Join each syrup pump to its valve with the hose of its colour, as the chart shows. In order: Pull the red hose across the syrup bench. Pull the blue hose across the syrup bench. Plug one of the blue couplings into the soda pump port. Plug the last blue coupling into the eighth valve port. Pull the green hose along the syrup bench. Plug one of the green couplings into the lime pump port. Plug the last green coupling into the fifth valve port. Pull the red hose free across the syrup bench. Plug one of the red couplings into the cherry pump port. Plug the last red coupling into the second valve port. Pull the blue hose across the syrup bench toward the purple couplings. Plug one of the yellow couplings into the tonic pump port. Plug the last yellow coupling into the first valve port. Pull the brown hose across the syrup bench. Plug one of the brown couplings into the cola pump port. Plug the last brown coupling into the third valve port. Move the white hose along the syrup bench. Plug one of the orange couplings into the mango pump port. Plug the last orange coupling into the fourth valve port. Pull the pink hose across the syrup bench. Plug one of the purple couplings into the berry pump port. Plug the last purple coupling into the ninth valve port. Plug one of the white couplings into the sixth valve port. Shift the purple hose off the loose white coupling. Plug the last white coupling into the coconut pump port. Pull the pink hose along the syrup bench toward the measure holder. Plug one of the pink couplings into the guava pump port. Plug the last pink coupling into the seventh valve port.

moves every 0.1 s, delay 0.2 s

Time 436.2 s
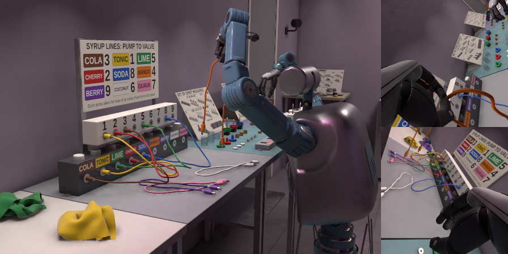C510 R596556797485598488413481455024t515527624i524566625m506567625e660572808 L528512672478593528518532407000t517458606i518442607m507455563e540534597

hold
hold
hold
hold
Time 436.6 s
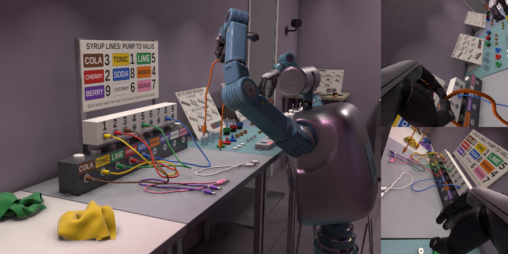C510 R596556797485598488413481455024t515527624i524566625m506567625e660572808 L528512672478593528518532407000t517458606i518442607m507455563e540534597

hold
hold
hold
hold
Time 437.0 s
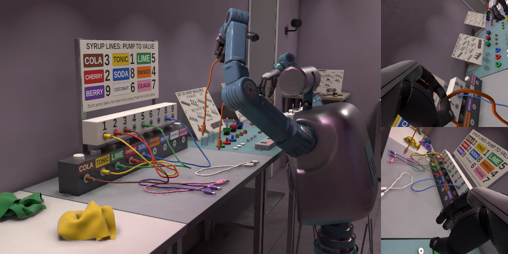C510 R596556797485598488413481455024t515527624i524566625m506567625e660572808 L528512672478593528518532407000t517458606i518442607m507455563e540534597

hold
hold
hold
hold
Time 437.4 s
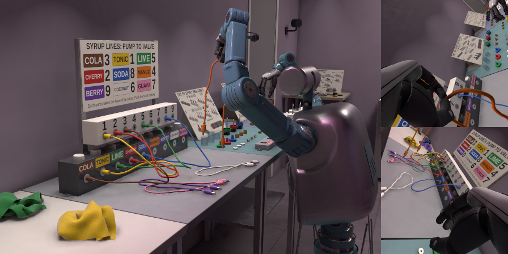C510 R596556797485598488413481455024t515527624i524566625m506567625e660572808 L528512672478593528518532407000t517458606i518442607m507455563e540534597

hold
hold
hold
hold
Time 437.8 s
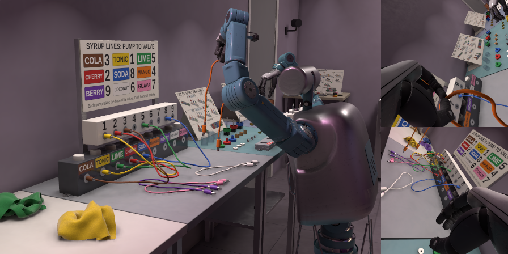C510 R596556797485598488413481455024t515527624i524566625m506567625e660572808 L528512672478593528518532407000t517458606i518442607m507455563e540534597

hold
hold
hold
hold
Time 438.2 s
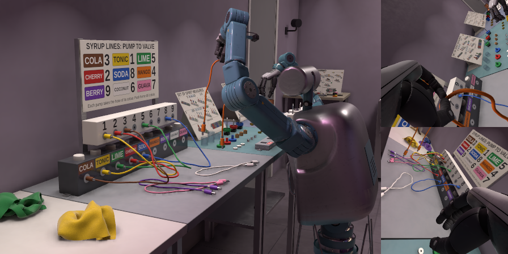C510 R596556797485598488413481455024t515527624i524566625m506567625e660572808 L528512672478593528518532407000t517458606i518442607m507455563e540534597

hold
hold
hold
hold
